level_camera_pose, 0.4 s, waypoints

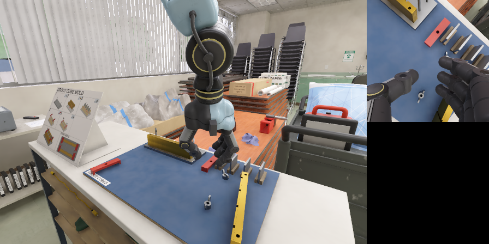R 64 231 442, 5 94 35, 100 -6 2, 34, tips 0 -30 176, 30 28 178, 0 28 178, -30 27 178. Camera 1220, -1 31 95, 100 2 0
R516558360505594535600494502034t500500500i500500500m500500500r500500500

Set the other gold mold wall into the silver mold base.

R532564334518594530592495461034
